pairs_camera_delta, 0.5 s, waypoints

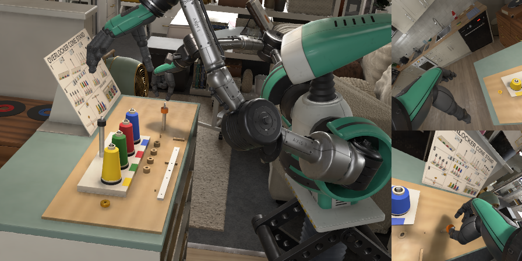R -115 -121 1688, -8 90 43, -81 -31 50, 17, tips 15 24 124, 16 69 125, 6 43 73, -10 40 66, -21 39 59. L -156 -137 1037, -8 90 43, 99 1 17, 96, tips 15 12 123, 21 -106 124, 4 -106 125, -13 -107 122, -28 -104 102. Base. Camera 1627, 8 -90 -43

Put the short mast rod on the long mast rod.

R: position x=+10 y=+3 z=+18 rotation rx=-0.6 ry=+2.1 rz=+0.9 grip=+4 thumb thumb_x=+0 thumb_y=-2 thumb_z=+0 index index_x=-1 index_y=+4 index_z=+1 middle middle_x=+0 middle_y=+0 middle_z=+0 ring ring_x=+0 ring_y=+0 ring_z=+0 little little_x=+0 little_y=+0 little_z=+1 | L: position x=+0 y=+0 z=+0 rotation rx=-0.2 ry=+0.1 rz=-0.3 | base forward=+0 left=+0 turn_left=-0.1
